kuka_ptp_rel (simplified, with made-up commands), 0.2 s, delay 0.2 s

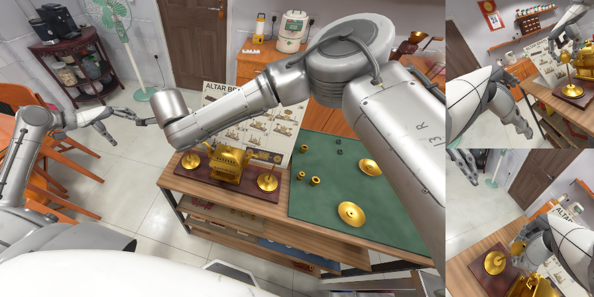R joints 106 1 -99 96 58 -68 110, 503 291 187, 0 -3 -100, 94 34 -1, 29, tips 15 27 134, 26 72 135, 8 73 135, -11 46 60. L joints -13 48 34 115 92 -69 -20, 466 524 177, 25 -38 -89, -88 30 -38, 104, tips 9 10 133, 25 -112 135, 6 -113 135, -11 -113 131. Torso joints 799. Base. Camera 127 28 652, 60 19 -78, 30 -95 0

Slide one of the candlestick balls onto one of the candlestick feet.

R: PTP_REL {A1 -0.34, A2 -0.41, A3 -0.48, A4 -0.29, A5 -0.44, A6 0.20, A7 0.35}
R: GRIP(14.6)
L: PTP_REL {A1 -0.03, A2 -0.02, A3 0.04, A4 -0.04, A5 0.06, A6 -0.02, A7 -0.08}
